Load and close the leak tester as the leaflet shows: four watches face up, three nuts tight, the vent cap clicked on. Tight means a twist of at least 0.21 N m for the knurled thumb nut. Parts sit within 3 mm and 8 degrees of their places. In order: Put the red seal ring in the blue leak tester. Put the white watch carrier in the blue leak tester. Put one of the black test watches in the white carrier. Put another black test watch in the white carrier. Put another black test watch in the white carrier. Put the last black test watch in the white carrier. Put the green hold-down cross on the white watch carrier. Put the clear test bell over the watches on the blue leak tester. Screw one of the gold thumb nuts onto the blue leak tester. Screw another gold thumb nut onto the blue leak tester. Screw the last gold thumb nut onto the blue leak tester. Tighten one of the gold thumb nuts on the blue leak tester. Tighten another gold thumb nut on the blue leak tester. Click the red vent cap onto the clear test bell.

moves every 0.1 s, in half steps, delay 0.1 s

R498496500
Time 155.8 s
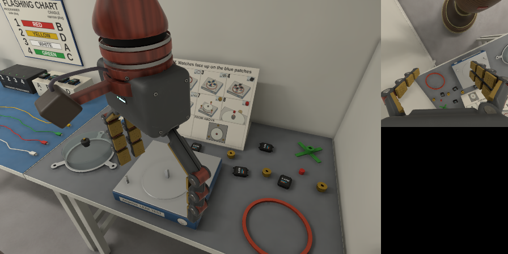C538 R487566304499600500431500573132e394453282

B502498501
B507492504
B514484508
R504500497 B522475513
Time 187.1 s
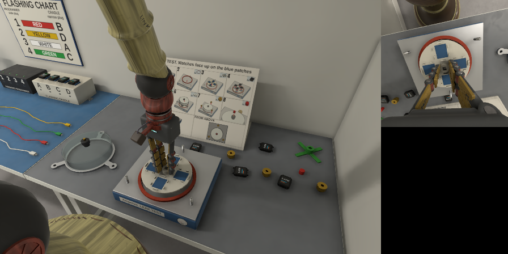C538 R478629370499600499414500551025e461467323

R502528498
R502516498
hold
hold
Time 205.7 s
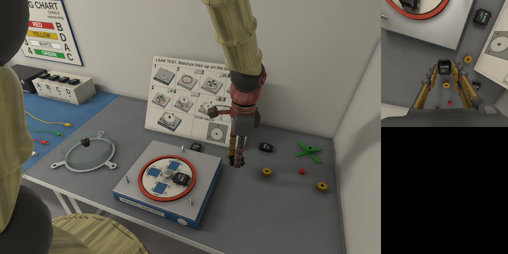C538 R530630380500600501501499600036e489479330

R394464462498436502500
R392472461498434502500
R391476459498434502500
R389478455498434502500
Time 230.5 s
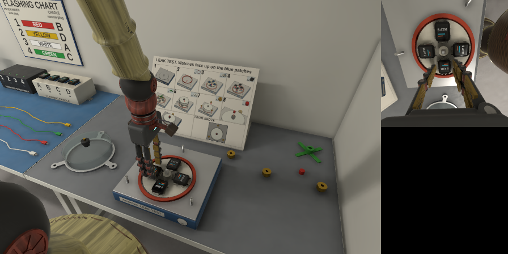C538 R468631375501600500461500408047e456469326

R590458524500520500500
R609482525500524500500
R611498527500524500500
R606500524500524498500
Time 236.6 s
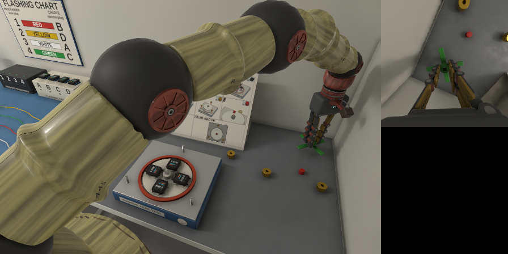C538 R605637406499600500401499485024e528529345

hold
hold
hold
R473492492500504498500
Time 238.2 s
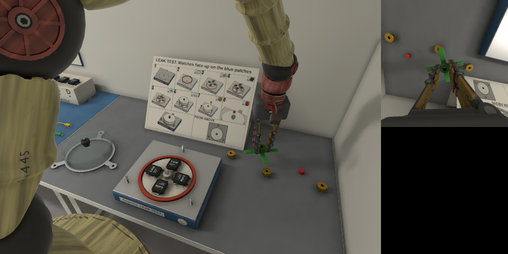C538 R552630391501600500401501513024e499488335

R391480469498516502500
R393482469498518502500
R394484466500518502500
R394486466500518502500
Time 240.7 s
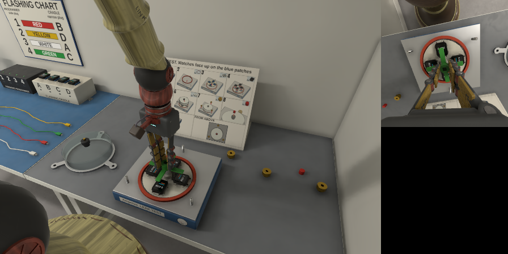C538 R478623370500600499414500551024e459465318

hold
hold
R501508496
R501518496
R501528496
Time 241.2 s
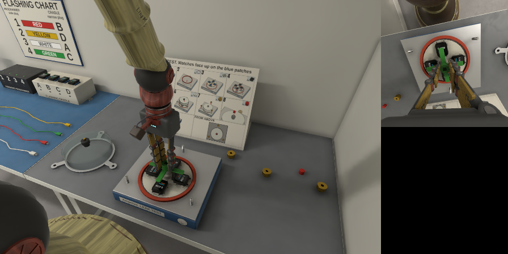C538 R478625370500600499414500551024e459465318

R500526498
R499518496
R499506496
hold
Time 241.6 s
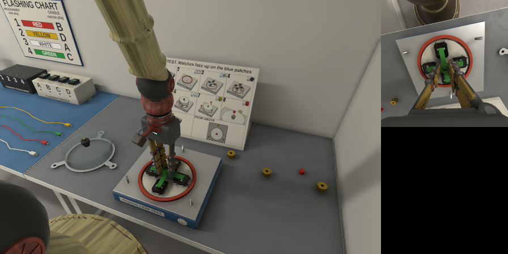C538 R478630370500600499414500551024e461468322

hold
R501498496500500500514
hold
hold
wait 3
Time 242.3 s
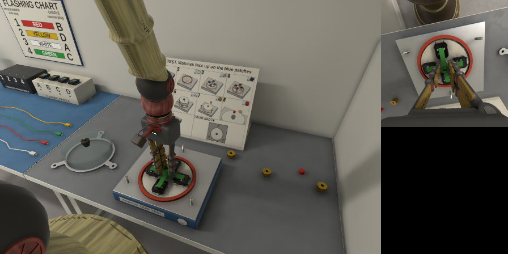C538 R478630370500600500414500551024e461468322

hold
hold
R500496500
hold
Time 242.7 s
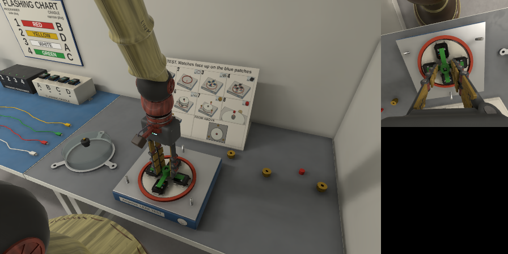C538 R478630370500600500414500551038e461468322

R498482500
R492458501
R469448512500498500510
R435458527500496500500
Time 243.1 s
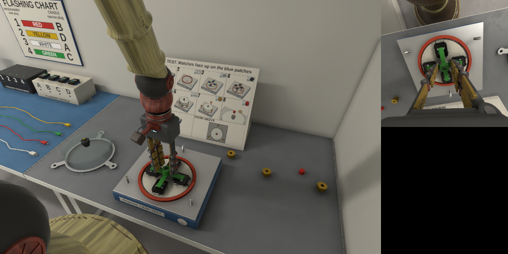C538 R478628370500600500414500551038e459467320

R407476541500494500500
R396484549500494500500
R396488551500494502500
R398488551501494504500
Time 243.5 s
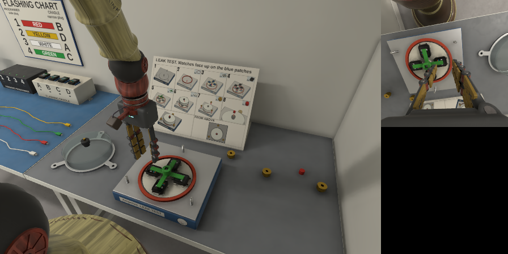C538 R461621378501600499412501548048e451464320

R398490551501494504500
R396490551500494502500
R394490551500494502500
R392488553503494504500
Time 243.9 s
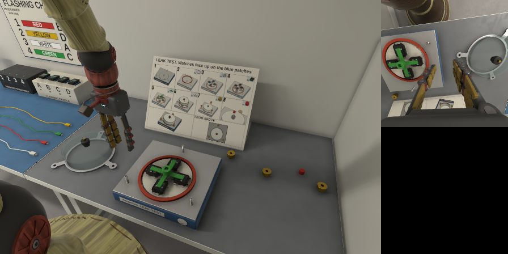C538 R441619388501600499410501544048e442466325

R392490551501494504500
R392492549500494502500
R396498551500494502500
R400506552502494502500
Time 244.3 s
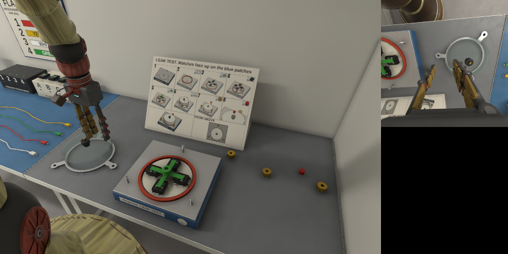C538 R419617399501600499409501541048e433469332

R419518544
R448530530
R477530511501498504500
R494518501
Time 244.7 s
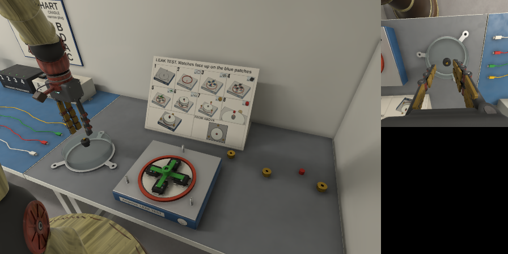C538 R402621408501600499408501538048e424475339

hold
hold
R500514498
R502534498
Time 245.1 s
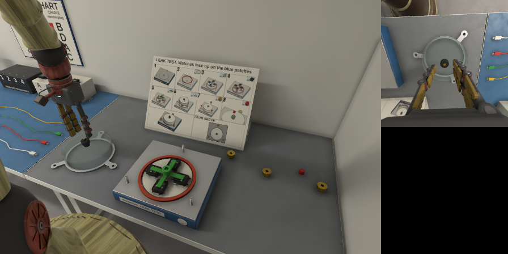C538 R402624409500600499407500538048e424477341

R501544496
R503538495
R501528496
R503520494
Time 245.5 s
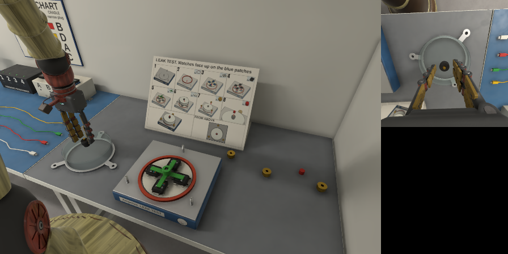C538 R402631409499600499407500538048e423481345

R501508496
hold
R500496498
R500496498500500500460
R500496498500500500460
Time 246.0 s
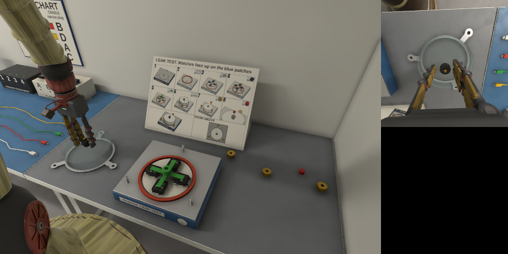C538 R402634408499600499407500538048e422483346

R500496498502500500460
hold
R501496496500500500460
R502496498500500500461
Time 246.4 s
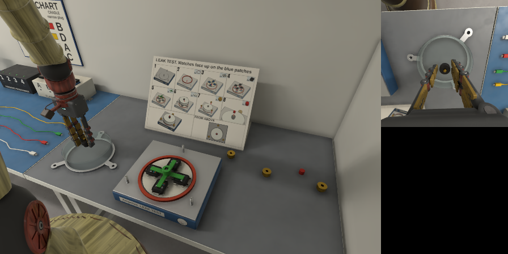C538 R402634409500600500407500538035e422483346

hold
hold
hold
hold
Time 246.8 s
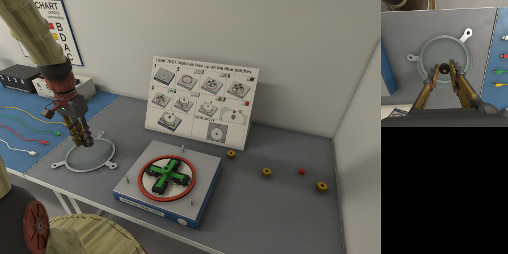C538 R402634408500600500407500537028e422483346

R502494498
R502478498
R500460498
R498442498
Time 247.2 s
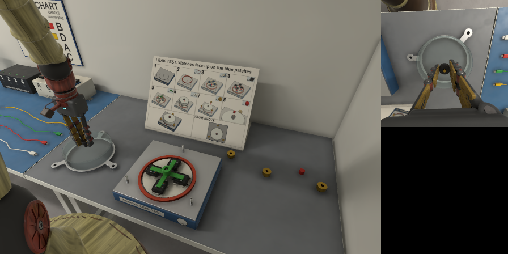C538 R402634408500600499407500538028e422482346

R497440494
R497456496
hold
hold
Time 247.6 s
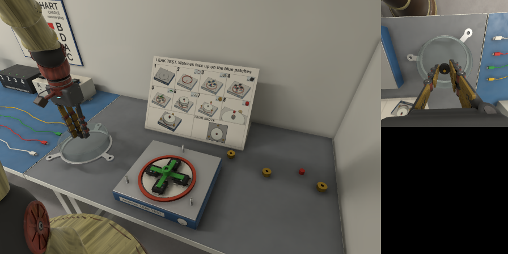C538 R401624408500600500407500538028e424477340

hold
hold
hold
hold
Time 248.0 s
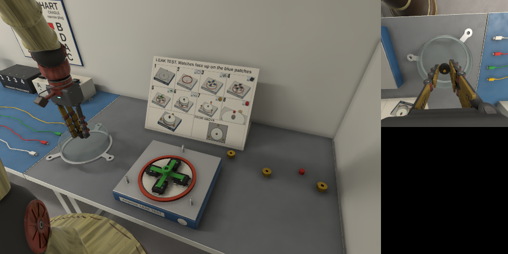C538 R401624408500600500407500538028e424477341

R501492496
hold
hold
hold
R511468492500502500500
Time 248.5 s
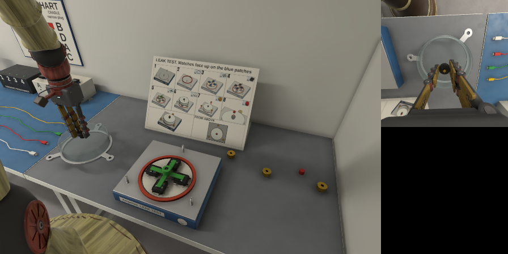C538 R401624408500600500407500538028e424476340

R528444486500506500500
R557434474500508500500
R581446458500510500500
R598458452500512500500
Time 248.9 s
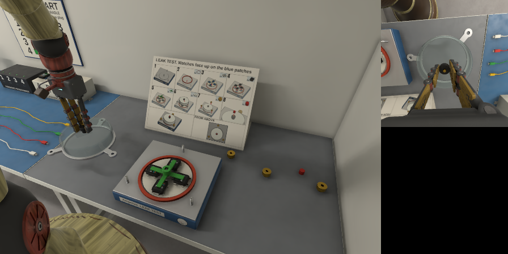C538 R409615405499600500409500541028e428471335

R604466451500514498500
R606474447498514498500
R603476443498514498500
R605476443500514498500
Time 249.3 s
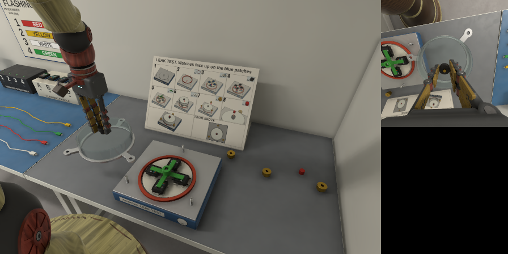C538 R430609395499600500413499550028e438464324

R607474445500514498500
R609476442500514498500
R611478442498512498500
R609482438498512498500
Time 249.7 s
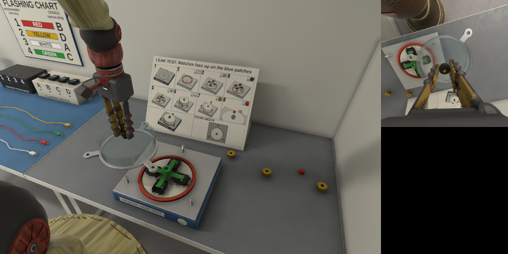C538 R448606385498600500418498557028e446460313

R605484439497514496500
R597496444499514496500
R588508453500512498500
R562526467
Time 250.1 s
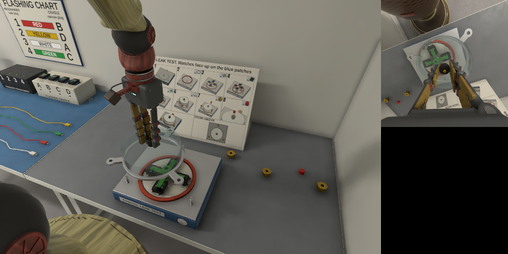C538 R469604374499600500423499564028e451457305

R536534481498504498500
R513524492
R504506497
hold
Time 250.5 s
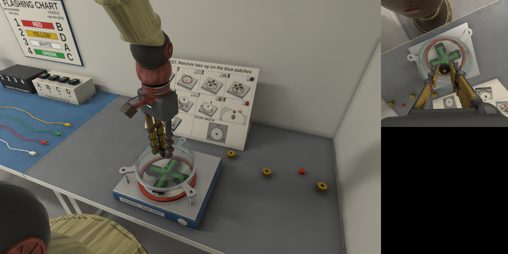C538 R478610370499600499426500567028e455459308

hold
hold
hold
hold
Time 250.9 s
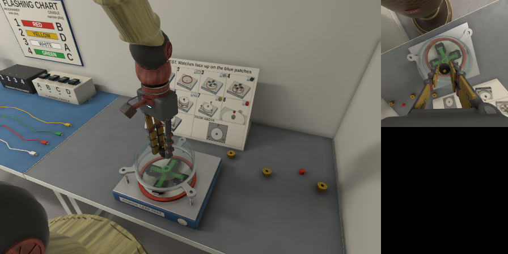C538 R478610370499600499426500567028e455459308

R502498500
hold
hold
R500494498
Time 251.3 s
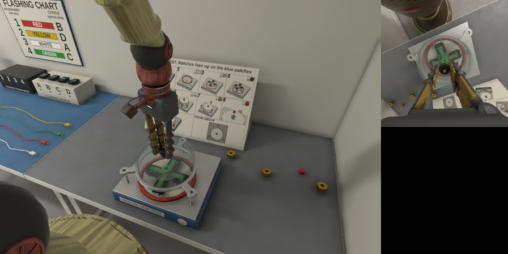C538 R478610370499600499426500567028e456459308

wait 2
R500508498
R500522498
R499530496
R500530498
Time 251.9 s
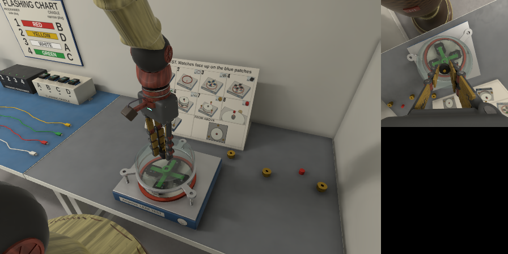C538 R478613370499600499426500567028e456461310

R499530496
R499528494
R499514496
hold
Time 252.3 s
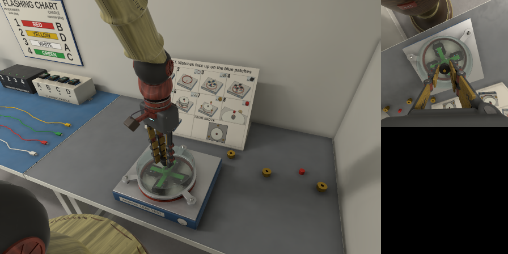C538 R478620370499600499426500567028e458464315

hold
hold
hold
R499496496
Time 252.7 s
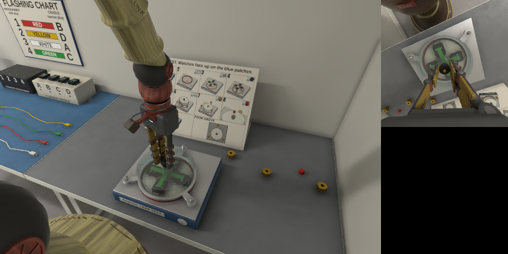C538 R478621370499600499426500567028e458464316

R499496494
hold
hold
R499498494500500500516
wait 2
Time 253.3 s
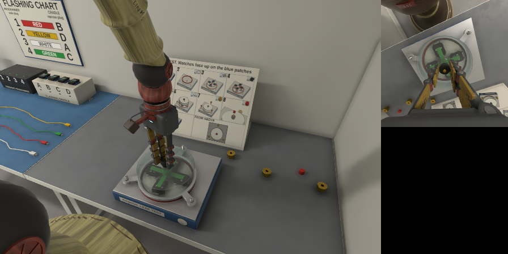C538 R478621370500600500426500567028e458464316

hold
hold
hold
hold
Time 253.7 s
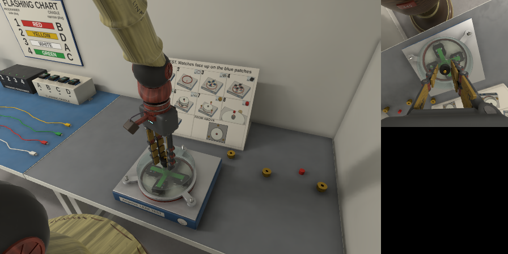C538 R478621370500600499426500567036e458464316

hold
R502484500
R502460498500498500500
R513440506500490500500
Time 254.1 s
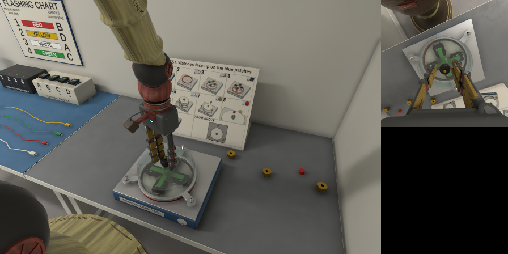C538 R478619370500600499426500567044e458464315

R533438522500478500503
R554458539500466500500
R569488549500462500500
R575516548500462500500
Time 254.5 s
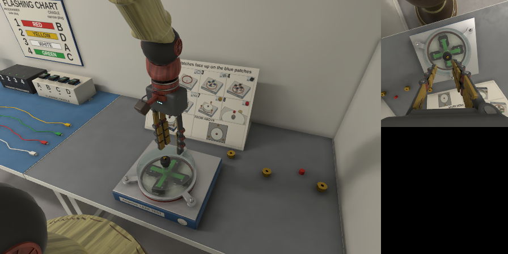C538 R485610375500600500415500553044e458460311

R581528543500462500503
R580534537500460500496
R578536538502460498500
R574538540502462498500
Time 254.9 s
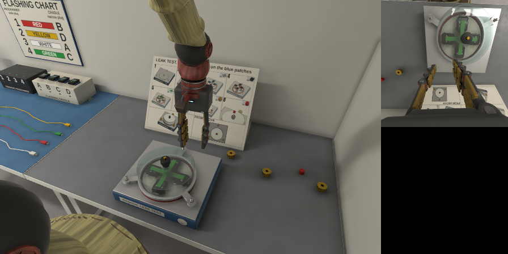C538 R501616384498600499404499528047e468467322

R571536543502462498500
R571538543502462498505
R573542542502460498500
R574546540502462498500
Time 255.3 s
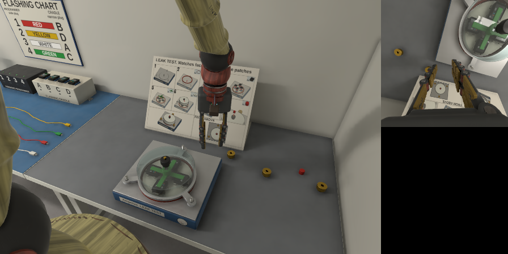C538 R515624393499600498400499502042e478475333

R574546538504464497500
R563542532504468499500
R548536524502478500500
R528526512502488498500
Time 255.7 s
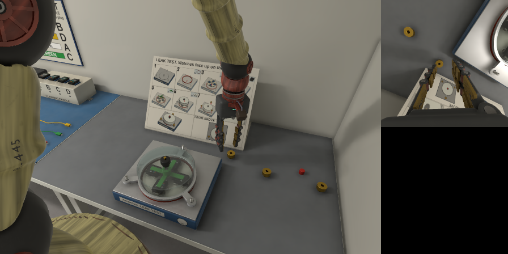C538 R529634401499600499402498478042e488486341

R513512504
hold
hold
hold
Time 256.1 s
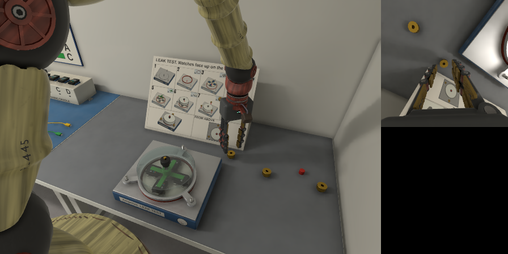C538 R532636402500600499403500475042e491490343

hold
hold
hold
R500496500
hold
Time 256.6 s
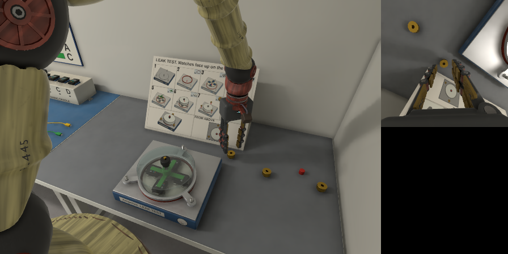C538 R532637402500600499403500475042e490490343

hold
hold
R501512496
R503528495
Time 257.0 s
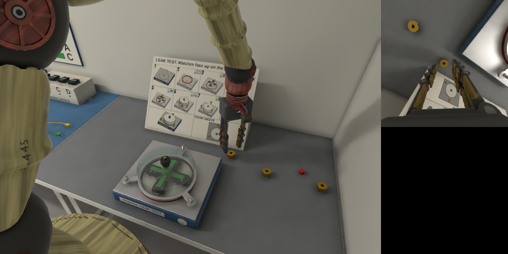C538 R532637403500600499403500475042e490490344

R501538496
R502532498
R499524496
R501516496
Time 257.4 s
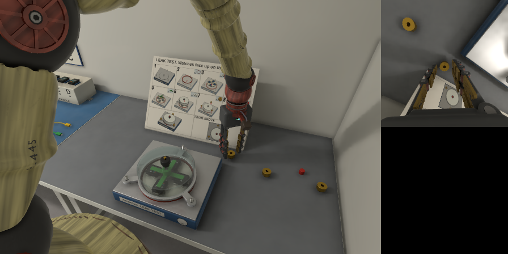C538 R532644402500600499403500475042e492494346

hold
hold
R500496498
R500498498500500500460
R500498498500500500460
